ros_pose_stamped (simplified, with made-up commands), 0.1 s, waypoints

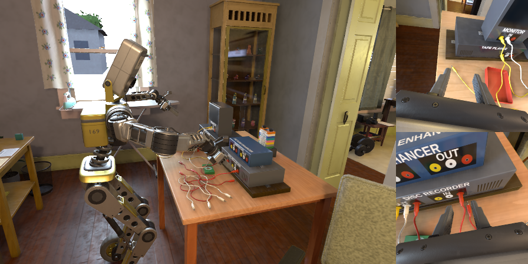R 540 -309 886, 69 -4 -72, -5 -100 0, 38. L 454 367 999, 74 -20 -64, -26 -96 0, 47. Base. Camera 27 -1261 1409, 33 89 -31, 94 -34 2
right_pose: {position: {x: 0.5402, y: -0.3094, z: 0.8860}, orientation: {x: 0.927, y: -0.022, z: 0.374, w: 0.011}}
right_gripper: {position: 0.0377}
left_pose: {position: {x: 0.4544, y: 0.3665, z: 0.9987}, orientation: {x: 0.898, y: -0.120, z: 0.418, w: 0.057}}
left_gripper: {position: 0.0470}
base: {forward: 0.0000, left: 0.0000, turn_left: 0.000}

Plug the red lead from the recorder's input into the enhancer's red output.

right_pose: {position: {x: 0.5078, y: -0.3140, z: 0.8868}, orientation: {x: 0.925, y: -0.023, z: 0.379, w: 0.010}}
right_gripper: {position: 0.0483}
left_pose: {position: {x: 0.4542, y: 0.3666, z: 0.9990}, orientation: {x: 0.899, y: -0.119, z: 0.418, w: 0.056}}
left_gripper: {position: 0.0476}
base: {forward: 0.0003, left: -0.0001, turn_left: 0.000}
